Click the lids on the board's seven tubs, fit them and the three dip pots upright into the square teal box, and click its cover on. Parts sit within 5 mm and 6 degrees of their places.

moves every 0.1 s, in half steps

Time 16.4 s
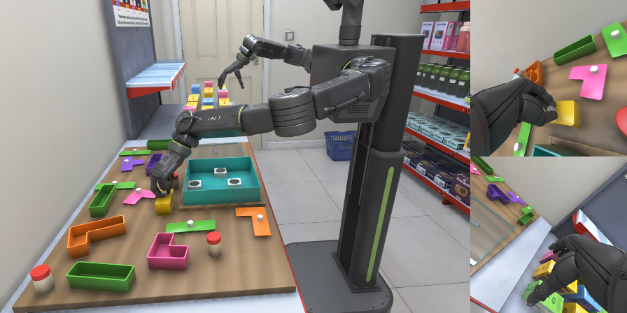C524 R496558585500600500400500492080t513490603i518589604m503590605r489590602l476588586e573530636 L450602430500600500576500565007t512469605i520451605m504449605r491464547l482465543e532540408

Lt502485494m500507497
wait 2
L502510498t501492498i499503499m500504499
L502500498t500500501i500500501m500500501
L502498498t500501500i500499500m500499500
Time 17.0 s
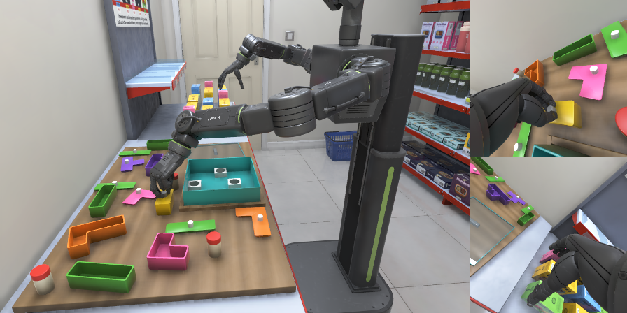C524 R495558585500600500400500492080t513490603i518589604m503590605r489590602l476588586e573530636 L450602430500600500576500565007t512469605i519450605m504449605r491464547l482465543e532540408

Lt500502500i500498500m500498500
Lt500502499i500497499m500497499
L504498497t500503500i500497500m500497500
L504486497t500508500i500495500m500495500r500501503l500501503
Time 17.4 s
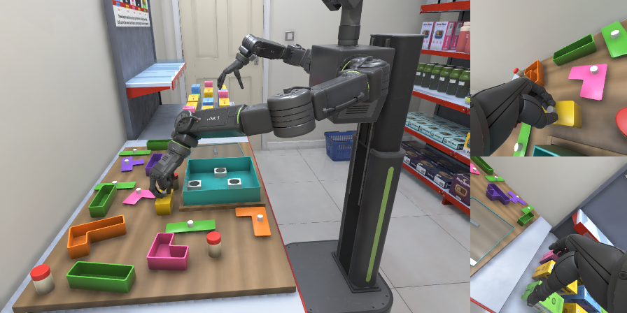C524 R495558585500600500400500492080t513490603i518589604m503590605r489590602l476588586e574530636 L450602430500600500576500565013t512472604i520448605m504446605r491464547l482465543e532540408

L504472497t501507500i500498500m501498500
L506462497500502500500t501506500i500496500m501497500l501502503
L511458492500506500500m501499500r500501505l501501504
L523456473500516500500t500501500l500500503
